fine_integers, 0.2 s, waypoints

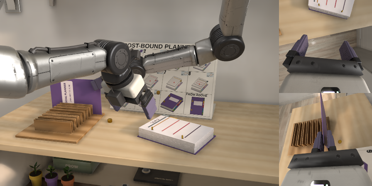R 450 98 890, 45 80 -41, 87 -49 0, 13. L 60 45 926, 34 -40 -85, -77 -64 0, 94. Base. Camera -636 216 1184, 92 -25 -29, -26 -96 -1
44966,9800,89016,-19426,-11400,-12623,1298,6005,4516,92643,25514,-11935,7336,9400,0,0,0

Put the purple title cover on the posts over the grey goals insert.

44908,9770,89055,-19452,-11365,-12637,0,6044,4588,92621,25516,-11939,7339,9400,-5,-23,4
